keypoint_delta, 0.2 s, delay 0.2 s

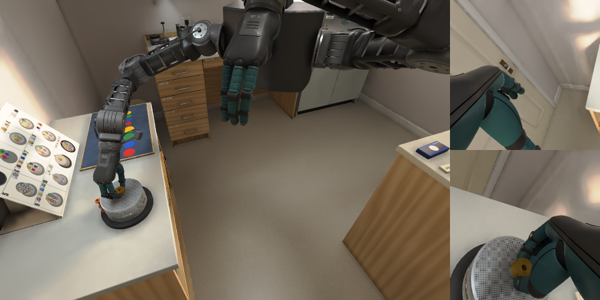R -373 581 467, -1 100 -1, -20 -1 -98, 23, tips 14 28 124, 24 66 125, 5 65 125, -10 41 59. L 22 208 371, 0 100 0, 40 0 92, 96, tips 15 12 123, 21 -106 124, 4 -106 125, -13 -107 122. Base. Camera 1537, -3 67 75, 100 4 0

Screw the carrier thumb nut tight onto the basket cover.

R500499499504500482496500518t505533486i497483494m500485493r500501498 L500500500 B500500500
